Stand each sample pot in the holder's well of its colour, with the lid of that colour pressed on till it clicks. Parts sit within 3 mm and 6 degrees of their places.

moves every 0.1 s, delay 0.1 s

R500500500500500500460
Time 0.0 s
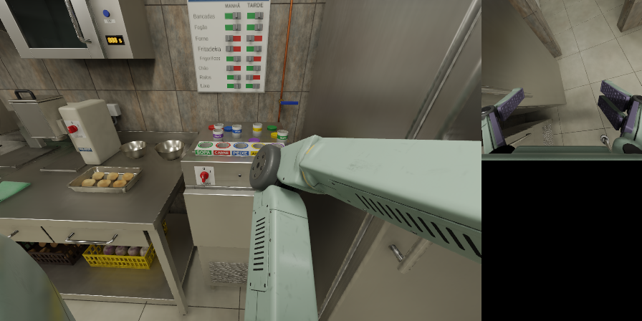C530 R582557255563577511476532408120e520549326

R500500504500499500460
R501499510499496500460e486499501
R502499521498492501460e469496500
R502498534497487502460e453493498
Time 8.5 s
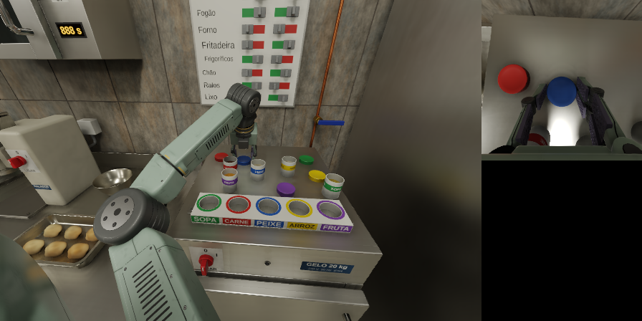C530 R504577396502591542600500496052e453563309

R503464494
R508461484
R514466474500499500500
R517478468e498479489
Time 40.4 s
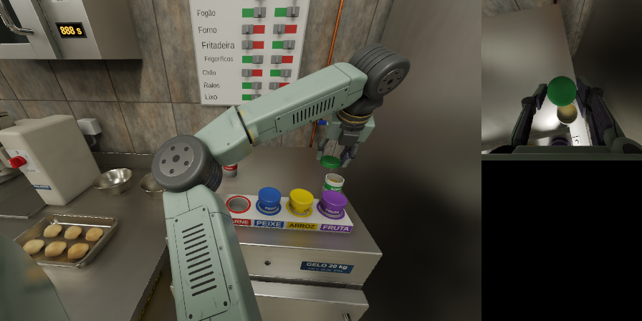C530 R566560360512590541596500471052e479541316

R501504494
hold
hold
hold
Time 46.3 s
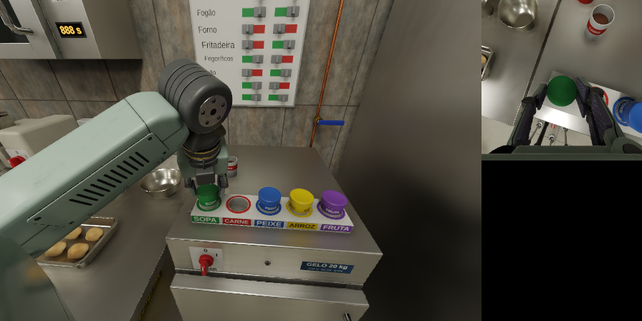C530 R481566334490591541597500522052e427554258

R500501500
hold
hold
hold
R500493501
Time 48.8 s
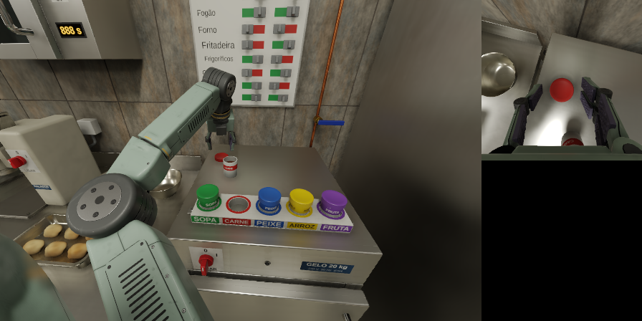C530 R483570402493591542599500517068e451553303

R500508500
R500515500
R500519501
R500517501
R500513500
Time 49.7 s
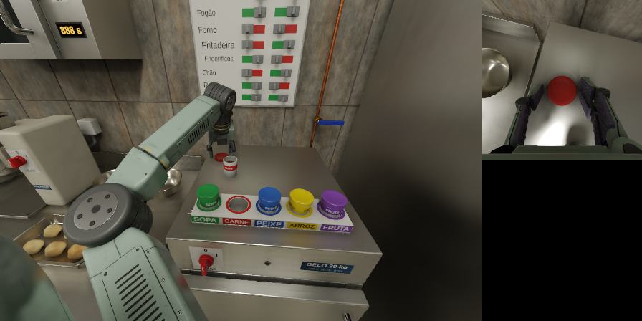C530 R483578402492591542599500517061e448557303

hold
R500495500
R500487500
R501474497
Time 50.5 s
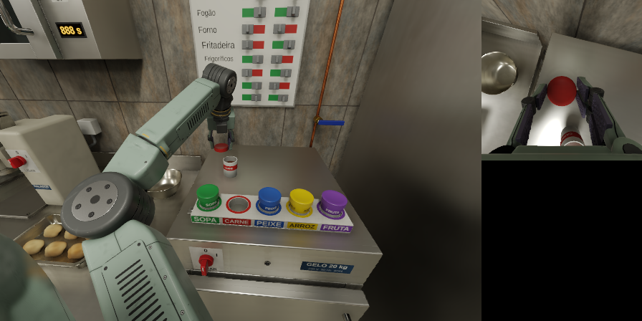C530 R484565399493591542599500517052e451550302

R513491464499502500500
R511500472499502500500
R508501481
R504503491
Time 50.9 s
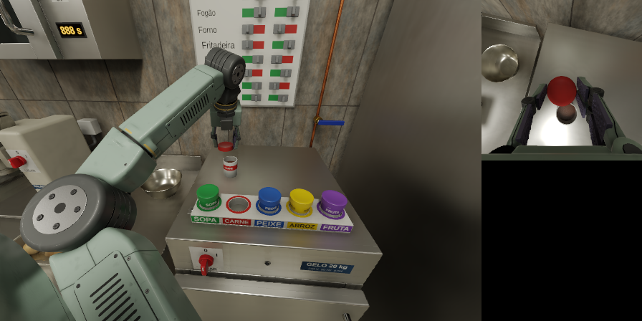C530 R489560386493590542599501514052e447547295

R501503497
hold
R500501500
hold
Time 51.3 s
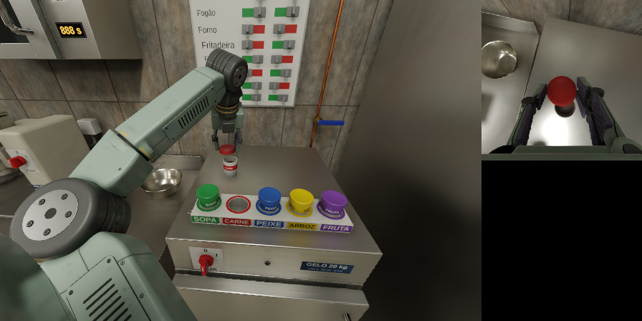C530 R490561383494591542599500514052e446548294

hold
hold
R502500493
R505501486
R507501481
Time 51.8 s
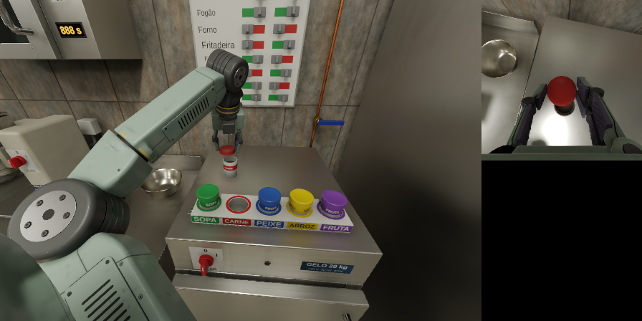C530 R491561382494591542599500514052e445548294

R507502481
R504504487
R502507494
R501509499
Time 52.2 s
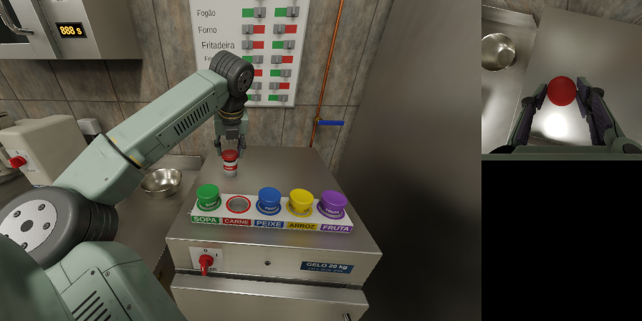C530 R493562375494590542599501514052e443548290

R500510500
R500511500e496510501
R500513500
R500514501
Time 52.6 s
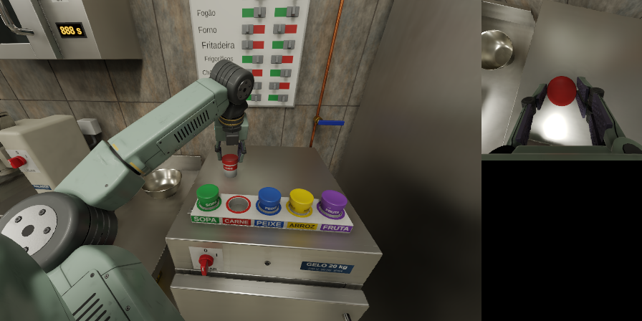C530 R493566375494590542599500514052e441551291

R500517501
R500517501
hold
R500517501
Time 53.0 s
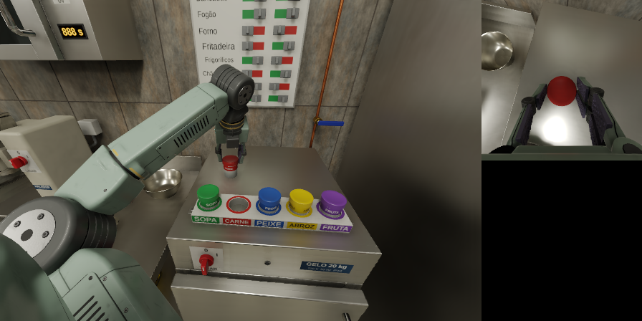C530 R493567376494589545599500514052e441552291

hold
R500516501
R500510501
R500501499
R501485491
R503470480499501499500
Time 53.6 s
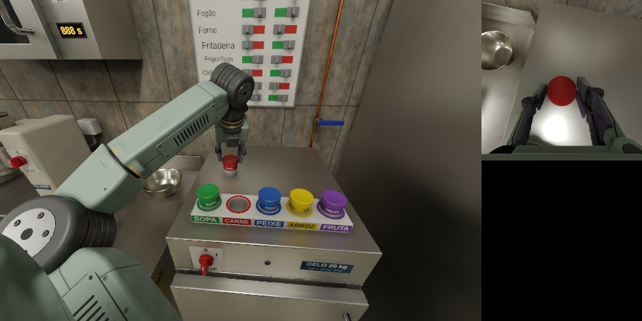C530 R493566375494590543599500514052e441551290

R506467463500504500500
R508479451500507500500
R509491444499508500500
R509496442499508500500e484499468
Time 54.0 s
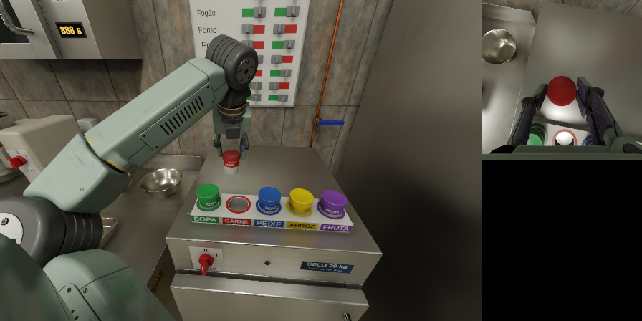C530 R495556362496590543600500509052e439547284

R509499443499508500500e485495463
R508500449499507500500e488498468
R506501461499505500500
R504502474499503500500
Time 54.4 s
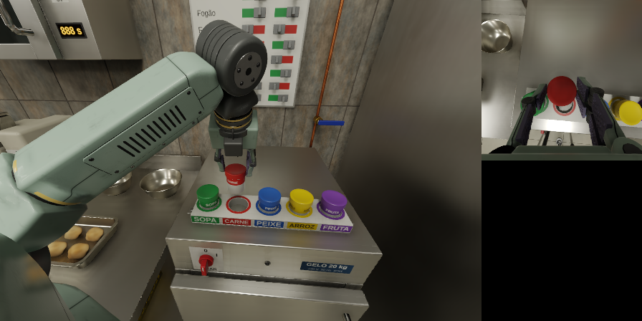C530 R498555339501590543600500498052e433546271

R502503487
R501504496
R500504500
hold
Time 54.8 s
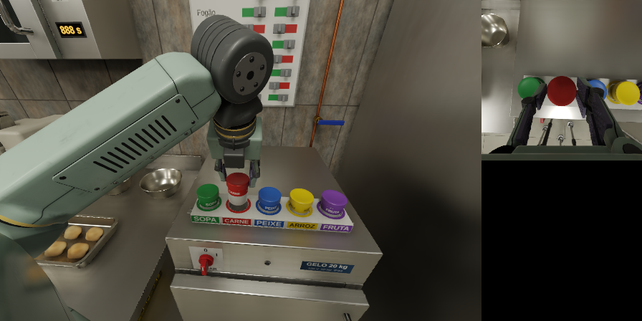C530 R500556332502591542600500495052e432547268

R500500500
hold
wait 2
R500504500
R500509501
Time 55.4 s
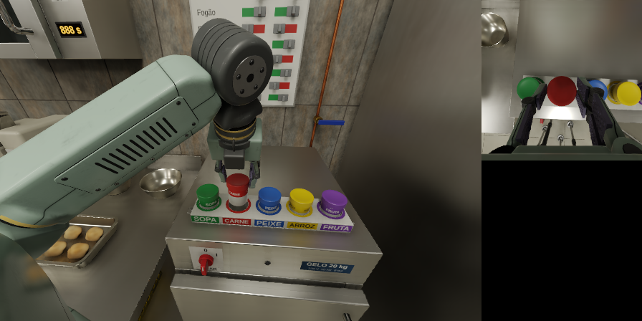C530 R500556332502591542600500495052e432548268

R500513501
R500513500
R500514499
R500514499
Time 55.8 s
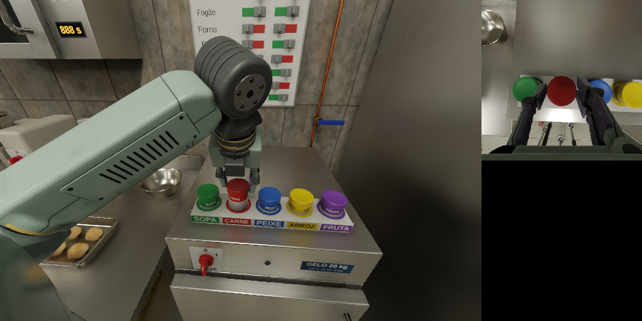C530 R500560333502591542600500496052e431550267

R500511499
R500506499500501500510
R500503500500501500509
hold
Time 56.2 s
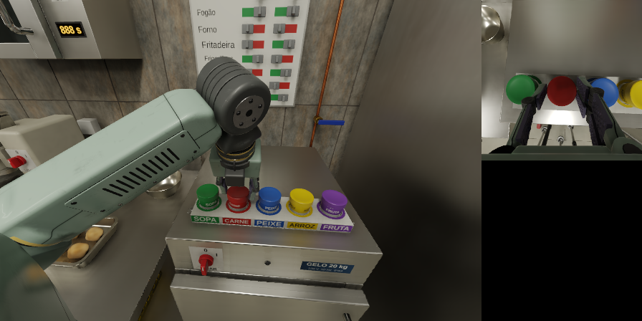C530 R500565332502591542600500495053e429553267

hold
hold
hold
R500493500
R500485499
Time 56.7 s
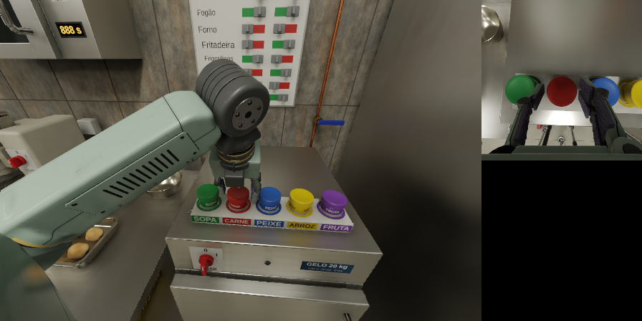C530 R500565332502591542600500495061e429553267

R500471498
R500461496500500500529
R500456490e510485511
R500460484e509491514
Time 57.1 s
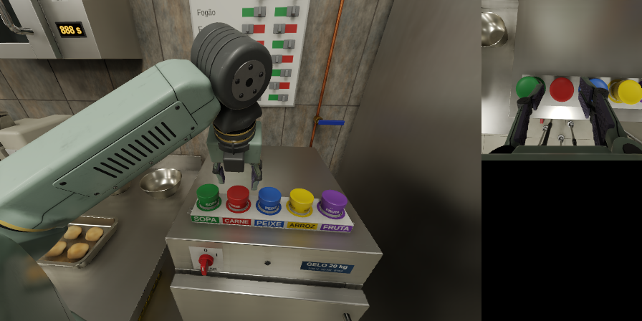C530 R500555332502591542600500495062e432547267

R499471485e506496513
R499480488500499500500e505496508
R500490493e503498505
R500495496e502499504
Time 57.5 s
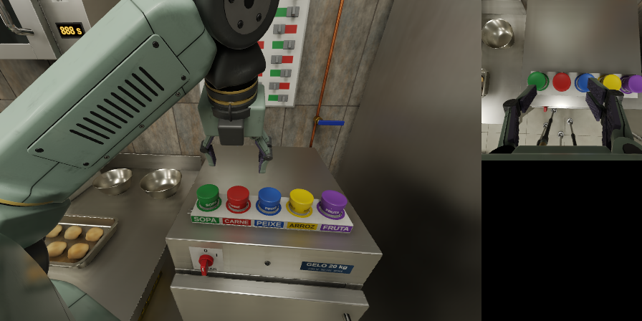C530 R499542326502590543600500495090e435545272

hold
hold
hold
hold
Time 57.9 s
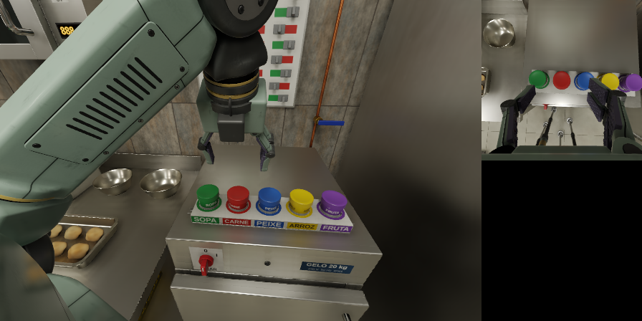C530 R499541325502590543600500495090e435545273

hold
hold
hold
hold
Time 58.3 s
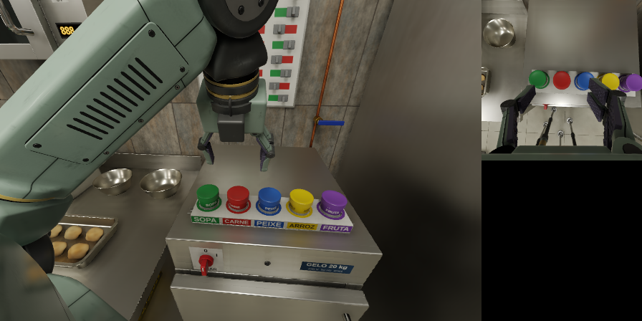C530 R499541325502591542600500495090e435545273

hold
hold
hold
hold
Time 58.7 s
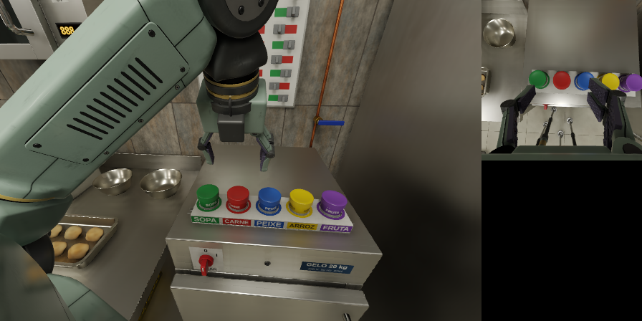C530 R499541325502591542600500495090e435545273

done
